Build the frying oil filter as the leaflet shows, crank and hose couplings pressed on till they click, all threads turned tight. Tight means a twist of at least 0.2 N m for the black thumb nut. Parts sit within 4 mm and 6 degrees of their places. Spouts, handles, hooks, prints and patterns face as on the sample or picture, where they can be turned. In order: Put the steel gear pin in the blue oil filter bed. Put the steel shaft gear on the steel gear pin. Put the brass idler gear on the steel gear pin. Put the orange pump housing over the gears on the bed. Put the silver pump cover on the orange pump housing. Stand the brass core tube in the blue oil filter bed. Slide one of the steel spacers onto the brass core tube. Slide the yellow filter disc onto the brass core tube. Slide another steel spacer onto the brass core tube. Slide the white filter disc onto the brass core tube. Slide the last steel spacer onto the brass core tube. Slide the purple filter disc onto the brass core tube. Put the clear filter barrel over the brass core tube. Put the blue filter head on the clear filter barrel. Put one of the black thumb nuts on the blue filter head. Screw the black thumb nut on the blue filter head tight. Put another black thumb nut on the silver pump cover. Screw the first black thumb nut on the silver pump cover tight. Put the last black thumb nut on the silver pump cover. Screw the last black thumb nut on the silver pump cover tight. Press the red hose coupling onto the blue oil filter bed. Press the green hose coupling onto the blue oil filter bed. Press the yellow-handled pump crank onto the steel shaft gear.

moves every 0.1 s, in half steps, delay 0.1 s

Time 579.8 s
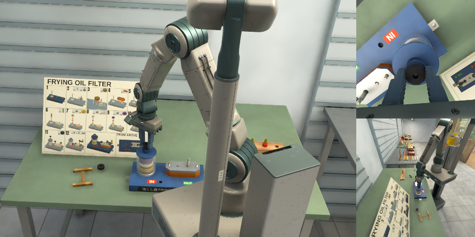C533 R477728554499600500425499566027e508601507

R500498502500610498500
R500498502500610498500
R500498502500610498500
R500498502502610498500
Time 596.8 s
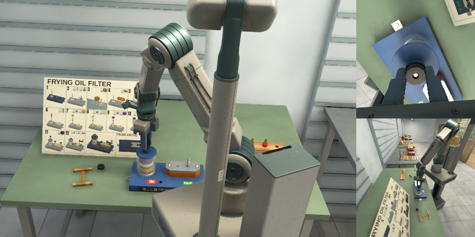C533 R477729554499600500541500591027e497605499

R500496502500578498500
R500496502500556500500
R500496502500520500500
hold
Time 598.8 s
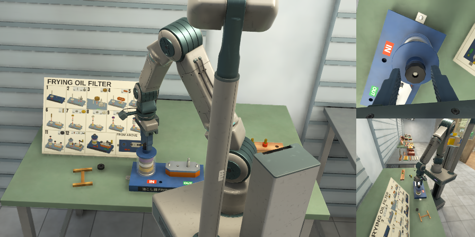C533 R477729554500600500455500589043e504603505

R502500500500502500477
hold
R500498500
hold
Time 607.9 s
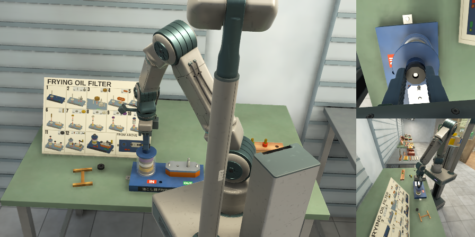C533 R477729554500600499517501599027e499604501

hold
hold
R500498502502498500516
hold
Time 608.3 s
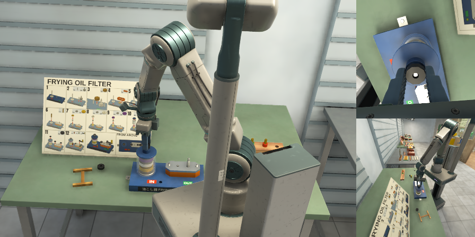C533 R477729554500600499521501598027e499604501

hold
hold
R500500498500494500500
R500500498500466500500
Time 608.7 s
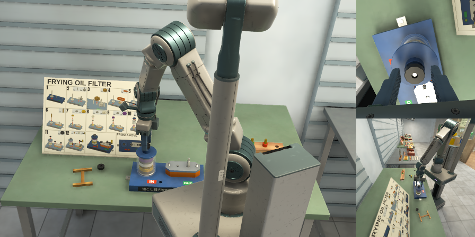C533 R477729554500600500520500598043e499604501

R502500500500434500500
R502500502500420500500
R500500500500424500500
R500500498498452500500
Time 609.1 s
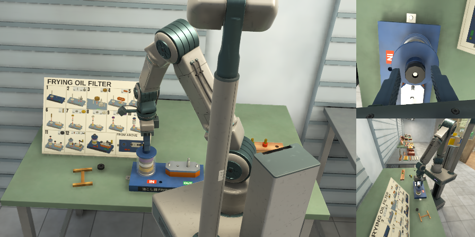C533 R477729554500600500479500598043e502603503

hold
R500500500500498500500
hold
R500500500500500500477
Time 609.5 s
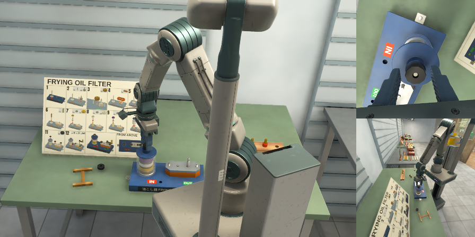C533 R477729554500600500459500591043e503602504

hold
hold
hold
R500500500500508500500
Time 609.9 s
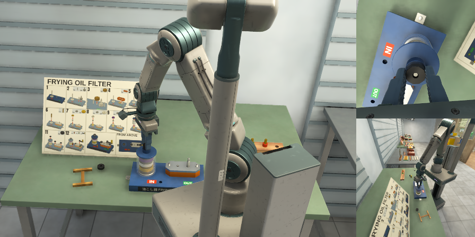C533 R477729554500600500459500591027e503602505

R500500500500546500492
R500500500500586500500
R500498500502604500500
R500498502502600500500
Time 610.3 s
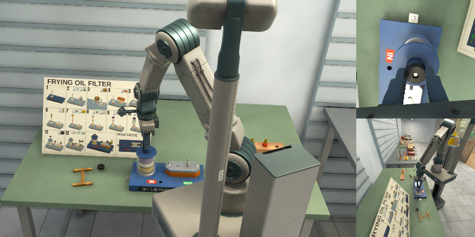C533 R477729554500600500501500600027e500604501

R500498502502564500500
hold
hold
hold
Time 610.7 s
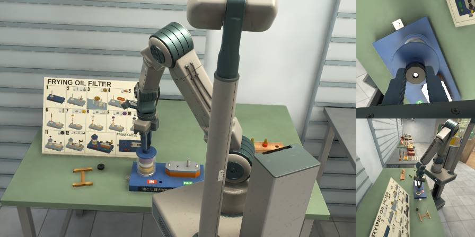C533 R477729554500600499538501592027e498604500

R500498500500502500516
hold
hold
hold
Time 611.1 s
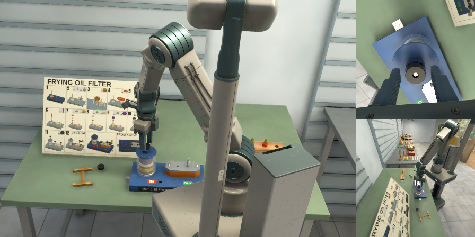C533 R477728554500600500539501592043e498604499

R502500500500480500500
R502500500500448500500
R500500500500426500500
R500502500500418500500
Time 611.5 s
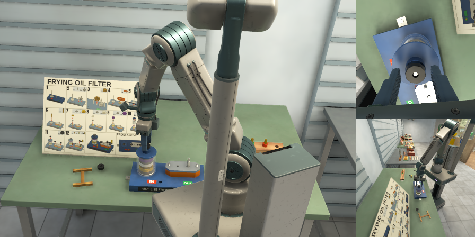C533 R477728554500600500507500600043e500603501

R500500500500436500500
R500500500500468500500
R500500500
hold
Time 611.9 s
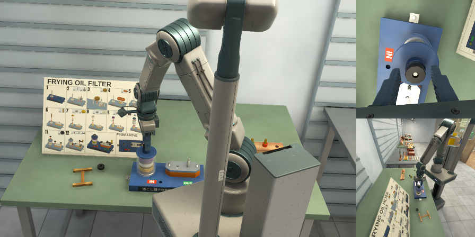C533 R477729554500600500477500597043e502603503

hold
R500500500500502500477
hold
hold
R500500500500500500500
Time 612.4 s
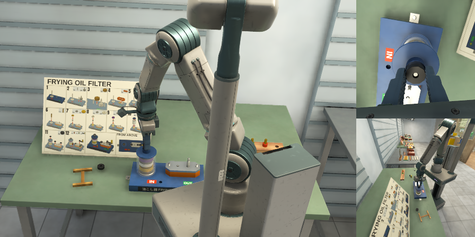C533 R477729554500600500477500597027e502603503

R500500500500524500500
R500500500500568500492
R500498500500600500500
R500498502502610500500
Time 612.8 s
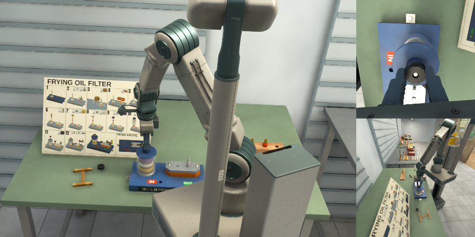C533 R477729554500600500509500600027e499604501

R500498502502588500500
R500498500502548500500
hold
R502498500500510500500
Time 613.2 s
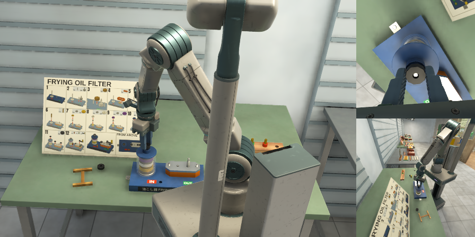C533 R477729554500600500552500585027e496605498

hold
hold
hold
R502498500500508500510
R502498500500508500509
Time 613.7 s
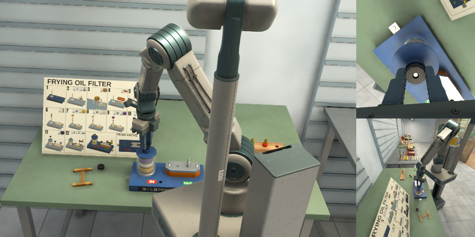C533 R477729554500600500553500585027e496605498

hold
hold
hold
hold
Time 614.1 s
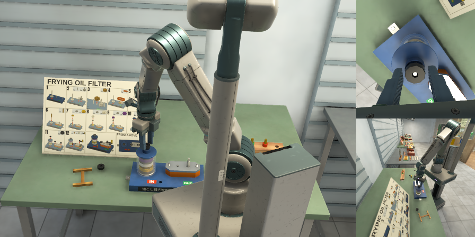C533 R477728554500600500556500583036e496605498

R498476500500488500500
R494452501500476500500
R476452505500462500500
R457474511500448500512
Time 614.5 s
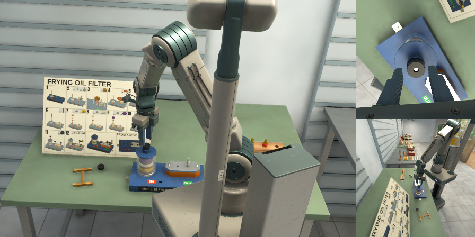C533 R476722554500600500545500589036e500603496

R439512515500436498500
R431546514498430498500
R429564514498428500500
R431568516500426502500
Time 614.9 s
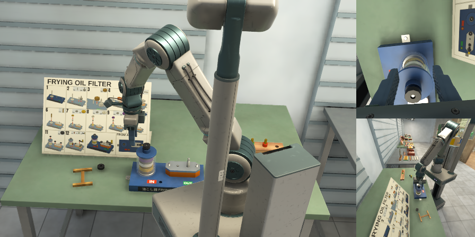C533 R462726557501600500498500600048e495606500

R433568516500426502500
R433570514500426502500
R433570514498426500500
R433568516498428500500
